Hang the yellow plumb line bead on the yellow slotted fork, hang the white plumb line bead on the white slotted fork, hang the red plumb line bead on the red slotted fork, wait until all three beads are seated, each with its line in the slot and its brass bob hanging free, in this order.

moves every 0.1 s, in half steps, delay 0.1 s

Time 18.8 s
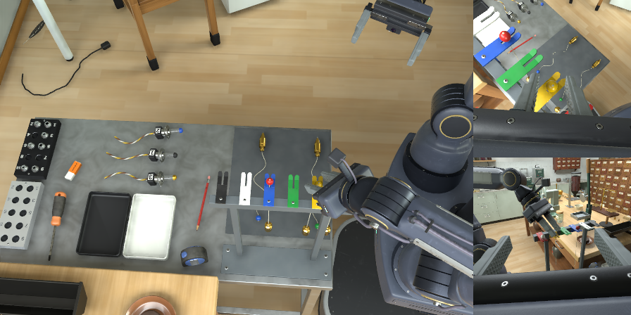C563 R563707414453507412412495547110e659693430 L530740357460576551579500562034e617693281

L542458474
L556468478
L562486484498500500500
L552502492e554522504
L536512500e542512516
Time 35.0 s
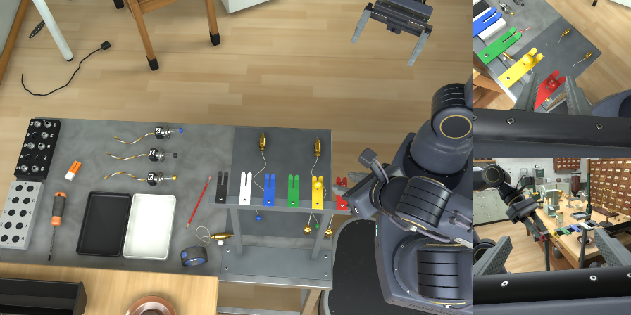C563 R563707414453507412412495547110e659693430 L544737355460577551579500562034e637697291

L512434482
L510432484
L508436488
L504448492
L502460496
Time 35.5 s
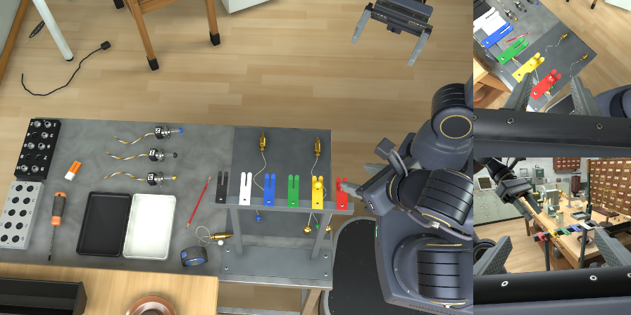C563 R563707414453507412412495547110e659693430 L547720352460577550579500562050e638697292

L500480498
L500492500
hold
hold
hold
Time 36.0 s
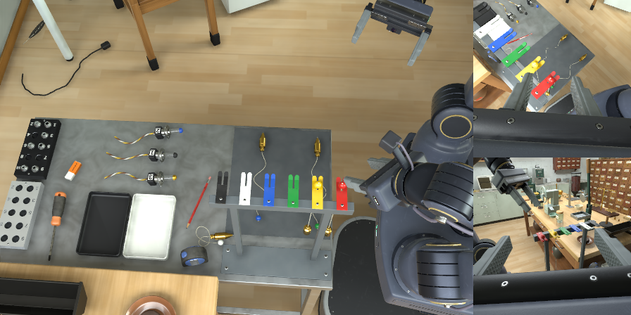C563 R563707414453507412412495547110e659693430 L547716351460577550579500562050e637697292

hold
hold
hold
hold
hold
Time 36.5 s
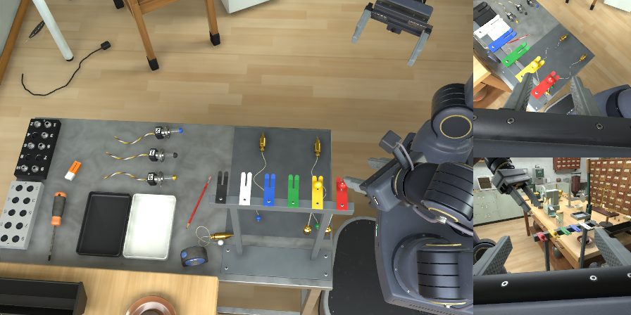C563 R563707414453507412412495547110e659693430 L547716351460577551579500562050e637697292

hold
hold
hold
hold
R484514498504498500460
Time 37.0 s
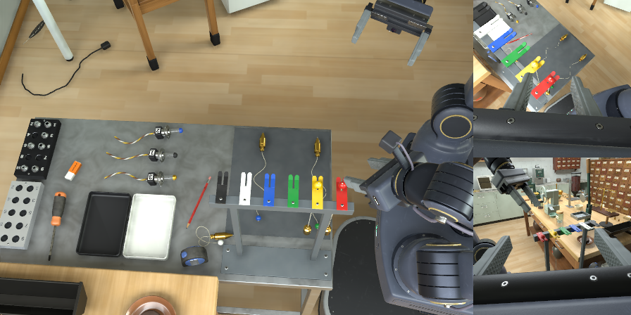C563 R563707414453507412412495547110e659693430 L547716351460577551579500562050e637697292

R464532498508494498460
R444550498510492498460
R432558496512490496500
R422570492516488496460
R418574490518488496460
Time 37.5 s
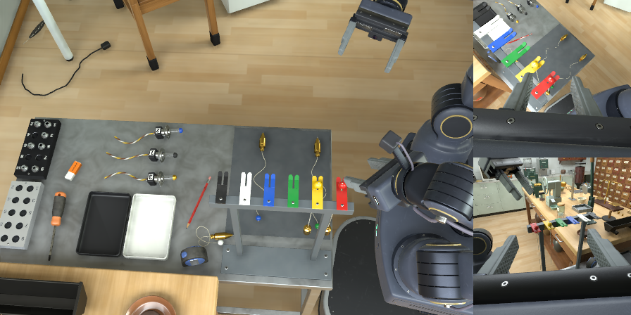C563 R551717413459515410409493540077e642688438 L547716351460577550579500562050e637697292

R418578490518488498460
R418580488516488498500
R420580484516488496500
R420580480518488496500
R422580480518488496500
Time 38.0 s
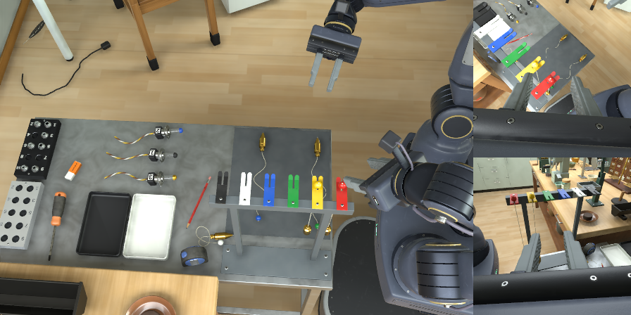C563 R532735411469528409405491529030e619687444 L546716351460577550579500562050e637697292

R424582478518488496500 L502500498
R426582476518488496500
R426582474518490498500
R430582472516490498500
R432582468516488498500
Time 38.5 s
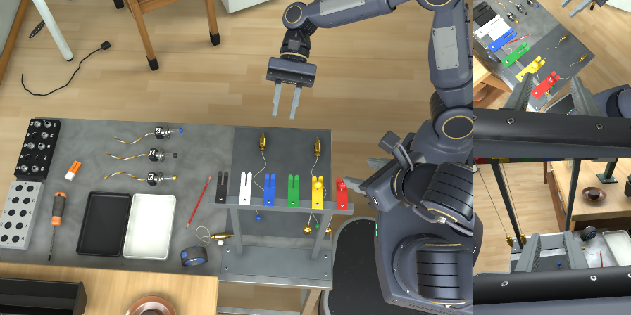C563 R510759404482544412402491516030e586695446 L546716351460577550579500562050e638697292

R434584466518488496500
R434584466518488496500
R436582464518490498500
R440582462516490498500
R442584458516488498500
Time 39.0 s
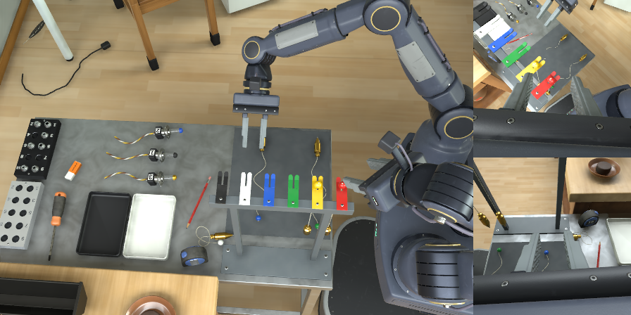C563 R493781396493557418400492503030e562709439 L546717351461577550579500562050e638697292

R446586456516488496500
R448588452518488496500
R452586452518488498500
R454588448518488498500
R458588448516490498500
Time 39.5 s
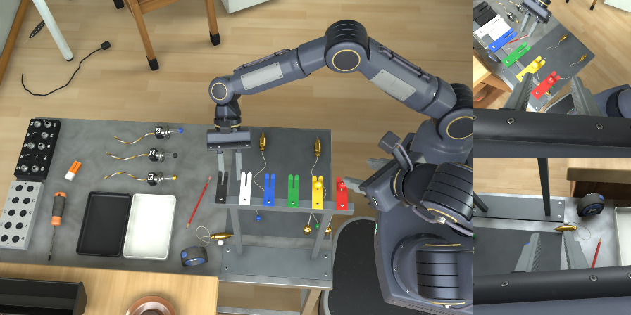C563 R480801385503567426400496492030e547725429 L546716351460577550579500562050e638697292

R464586444516490498500
R470586442516490498500
R478582442512492498500
R488574446
R496556458
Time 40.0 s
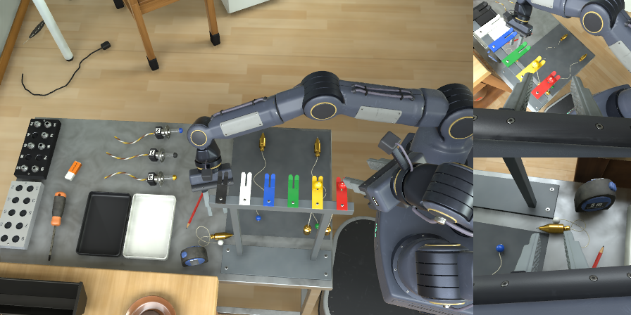C563 R471824371512577437402501482030e537749414 L546717351461577550579500562050e638697292

R500540468
R500520484
R502506494
hold
hold
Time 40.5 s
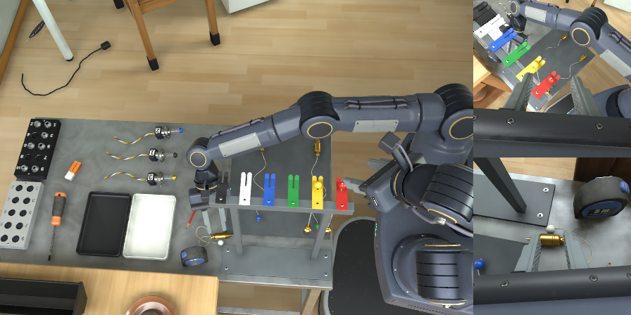C563 R471833364512577437402500482030e535758409 L546716351461577551579500562050e638697292

hold
hold
R502496502
R504496502
hold
hold
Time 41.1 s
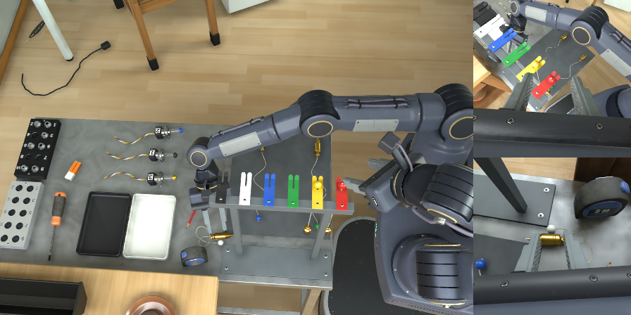C563 R471833364512577437402500482030e535757410 L546717351461577551579500562050e638697292

hold
R504506494506500502497
R506514486512500504500
R508520480518500504500
R508524480520500504500
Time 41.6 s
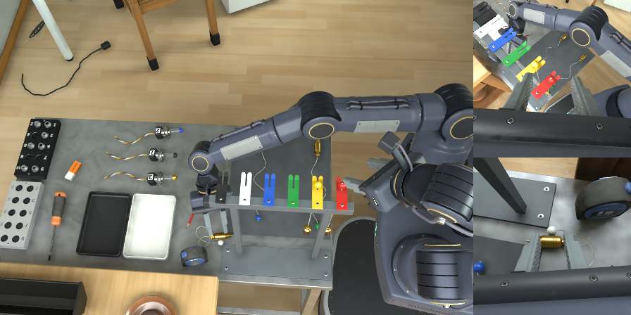C563 R471835361511581443402500482030e536756406 L546717351461577551579500562050e638697292

R508524482518500504500
R506518484512500502500
R504510492508500502500
hold
hold
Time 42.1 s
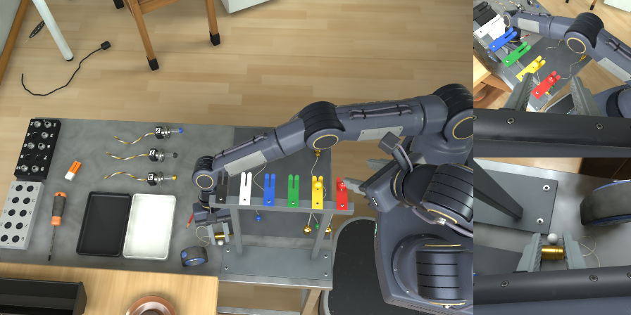C563 R472840358509587451402500482027e537755400 L546717351461577551579500562050e638697292

hold
R502500500
R502504498
R504508498
R504508498
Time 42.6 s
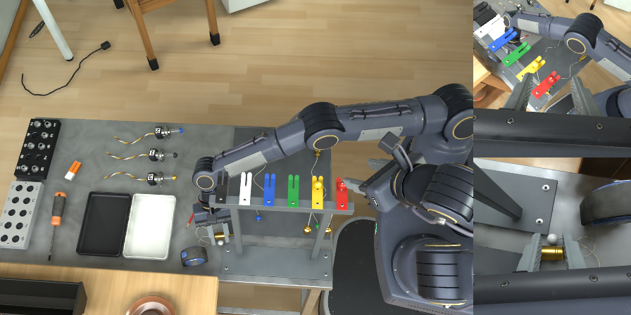C563 R472841358509587451402500482027e537756400 L546717351461577551579500562050e638697292

R502508496
R502506496
R502504496
hold
hold
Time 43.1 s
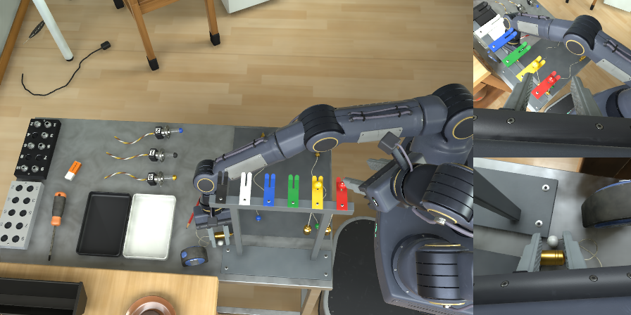C563 R473842357509587451402500482027e537758399 L546717351461577551579500562050e638697292

hold
R502498502500500500473
hold
hold
hold
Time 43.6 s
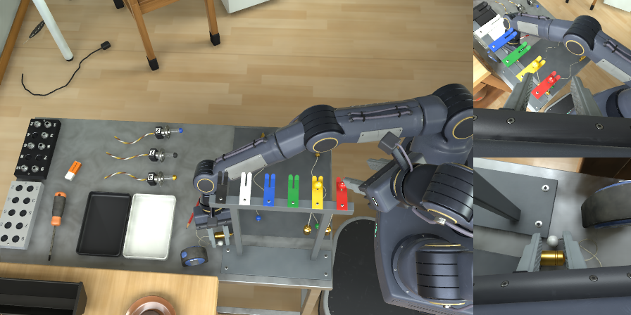C563 R472842357509587451402500482016e537758400 L546717351461577551579500562050e638697292

hold
hold
R502494502
R502480504
R502470506
R502476506
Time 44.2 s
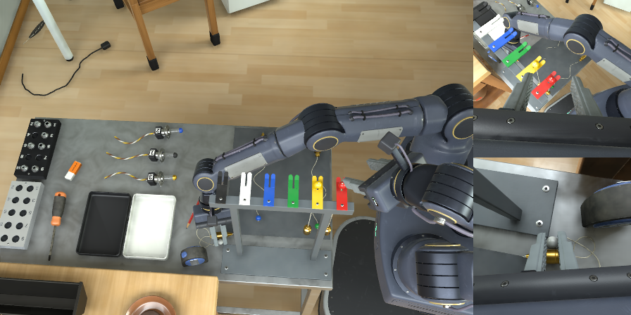C563 R472839357509587451402500482014e537755400 L546717351461577551579500562050e638697292

R502490504
hold
hold
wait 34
R500480508494504500500
R500460518490506500500
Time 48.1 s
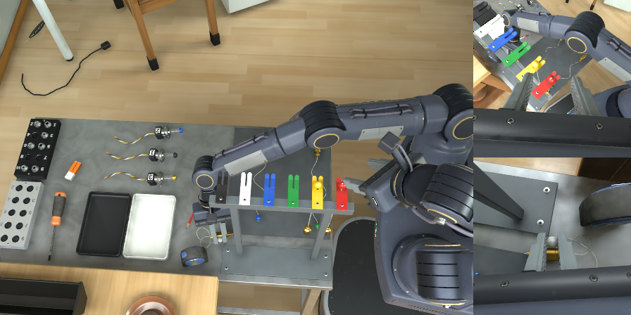C563 R472838358509587451402500482014e537753401 L546717351461577551579500562050e638697292

R496438526486508500500
R496426526484510498500e508452530
R492410522482512498500
R492404516480512498500
R490400510478514500500
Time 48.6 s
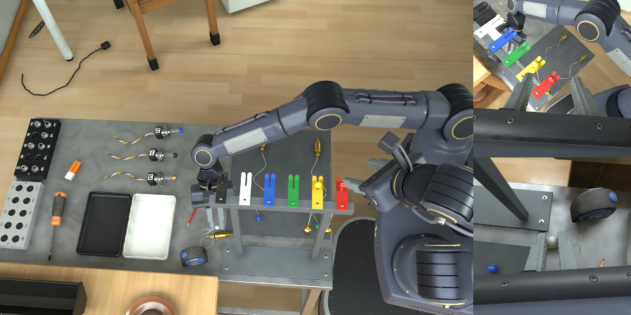C563 R471823363505580441401499490014e538743407 L546717351461577551579500562050e638697292

R490396504478514500500
R492398498480512498500
R494398492478512498500
R494404488480512498500
R494408486480512500500
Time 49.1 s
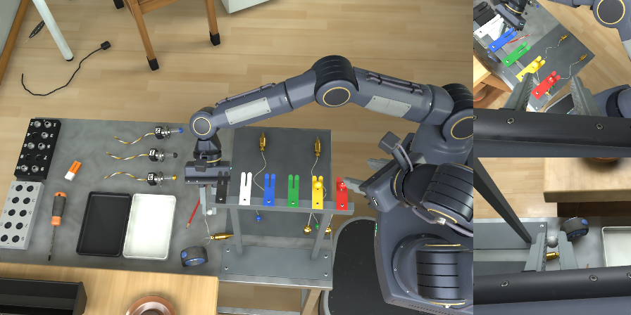C563 R468795363497566425400499503014e544729416 L546717351461577551579500562050e638697292

R498424484488508500500
R500438486494504500500
R504444490
R508452498498500500500
R514456502
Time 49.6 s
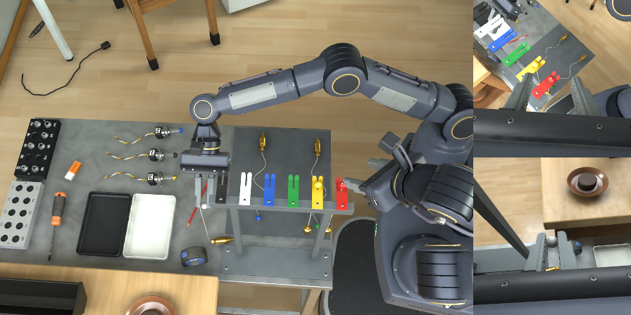C563 R467778360494561421400500508014e547723417 L546717351461577551579500562050e638697292

R518460502
R522462502
R524468502
R526474502
R524478502
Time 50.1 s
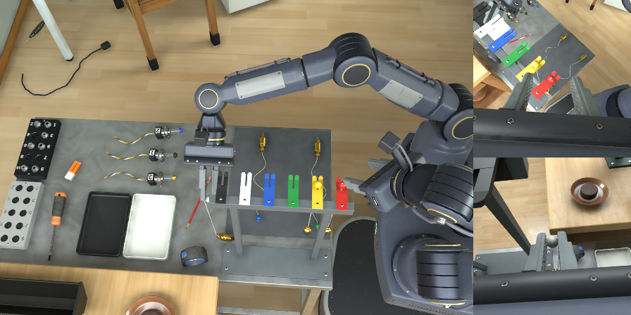C563 R472769360494560420400500508014e552716418 L546717351461577551579500562050e638697292

R522482502
R518488502
R512492502
hold
hold
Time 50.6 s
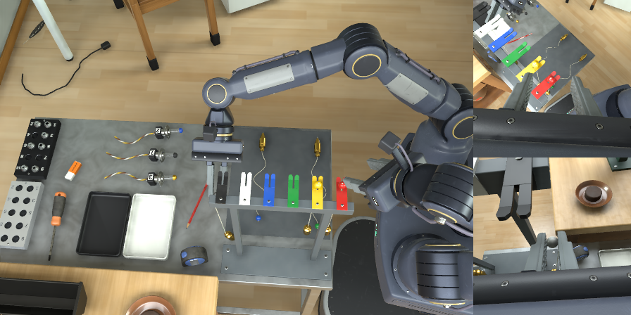C563 R476766361494560420400500508014e555712419 L546716351461577551579500562050e638697292

hold
hold
hold
hold
hold
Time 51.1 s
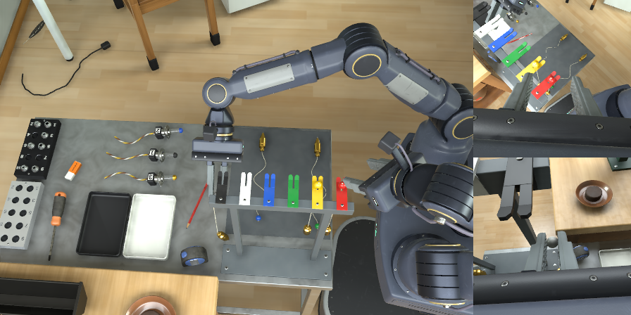C563 R476766361494560420400500508014e555712419 L546717351461577551579500562050e638697292

hold
hold
hold
hold
hold
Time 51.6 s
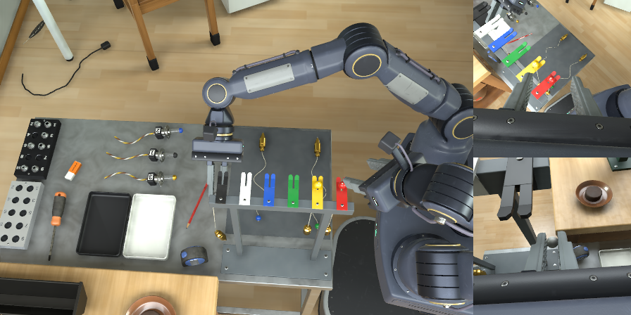C563 R476766361494560420400500508014e555712419 L546717351461577551579500562050e638697292

hold
hold
hold
hold
hold
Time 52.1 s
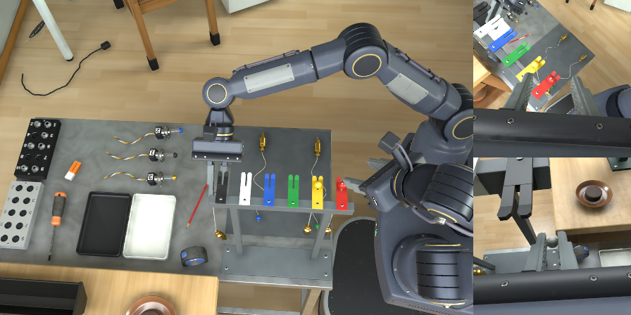C563 R476766361494560420400500508014e555712419 L546717351461577551579500562050e638697292

hold
hold
hold
hold
hold
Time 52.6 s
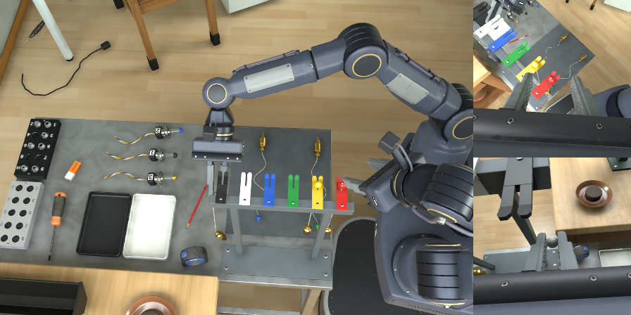C563 R476766361494560420400500508014e555712419 L546717351461577551579500562050e638697292

hold
hold
hold
hold
hold
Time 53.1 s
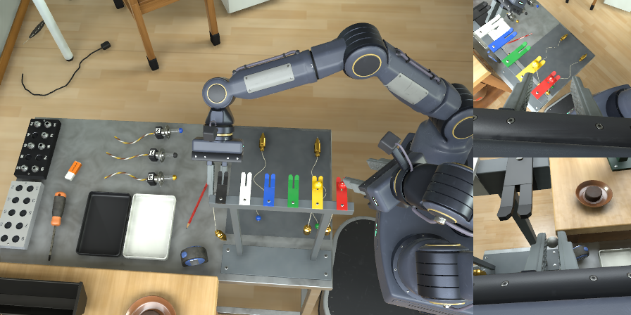C563 R476766361494560420400500508014e555712419 L546717351461577551579500562050e638697292

hold
hold
hold
hold
hold
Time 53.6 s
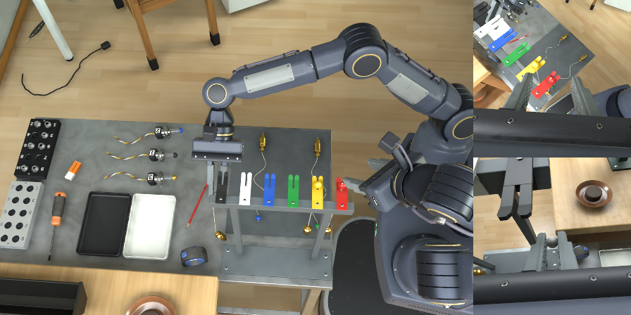C563 R476766361494560420400500508014e555712419 L546717351461577551579500562050e638697292

hold
hold
hold
hold
hold
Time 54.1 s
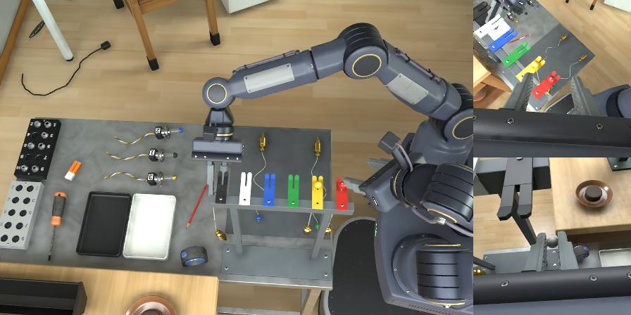C563 R476766361494560420400500508014e555712419 L546717351461577551579500562050e638697292

hold
hold
hold
R504496500
R508492498
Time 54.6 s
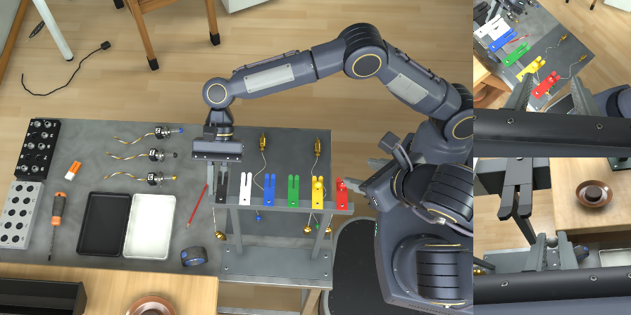C563 R476766361494560420400500508014e555712419 L546717351461577551579500562050e638697292

R510490498
R510490498
R508492500
R508492498
R508492498
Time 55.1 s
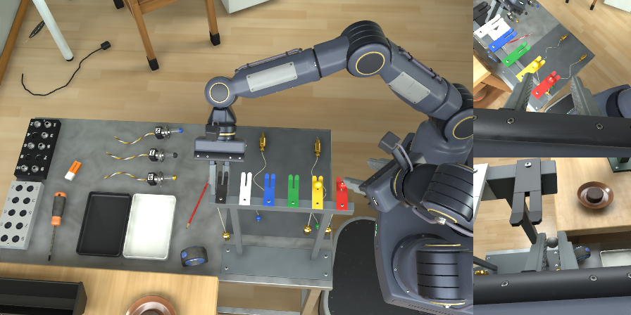C563 R477764360494560420400500508014e556710419 L546717351461577551579500562050e638697292

hold
R504494500
R504492500
hold
R504494502
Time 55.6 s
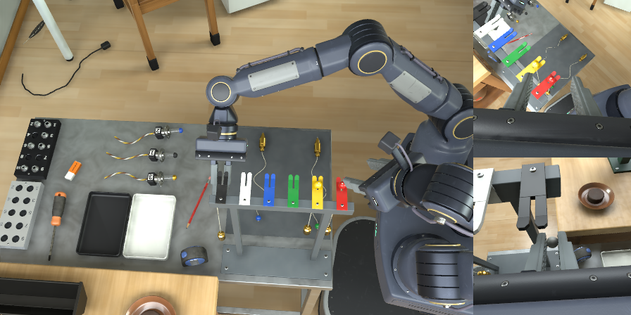C563 R478762360494560420400500508014e557710419 L546717351461577551579500562050e638697292

R502494504
R502492508
R506492512
R510492518
R516492520
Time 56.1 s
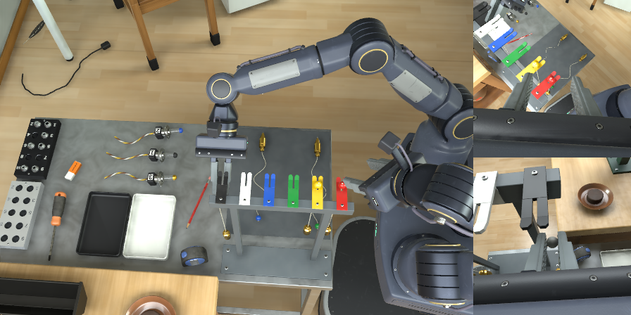C563 R478761361494560420400500508014e557709420 L546717351461577551579500562050e638697292

R520492522
R526490522
R530488522
R532480520502506500500
R532472518504514500500
